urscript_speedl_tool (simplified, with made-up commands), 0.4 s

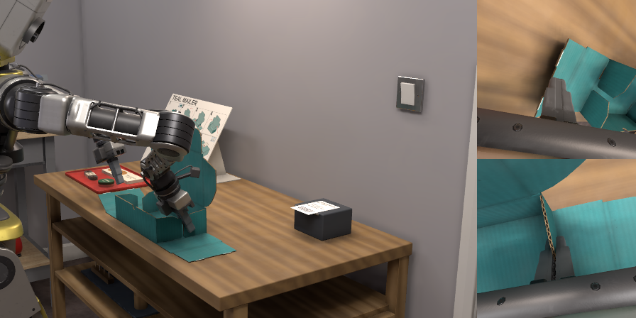R -126 591 1707, 39 88 28, 58 0 -81, 2. L -368 551 2031, 35 91 -23, 66 -42 -63, 0. Base. Camera 1423, 0 23 97, 100 -1 0

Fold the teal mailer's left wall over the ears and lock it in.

right: speedl(in_tool([0.000, 0.000, 0.000, 0.00, 0.00, 0.00]), a=5)
right: rq_move(255)
left: speedl(in_tool([-0.005, -0.054, 0.059, -0.33, 0.13, -0.31]), a=5)
left: rq_move(255)
set_base([0.000, 0.000, 0.000])
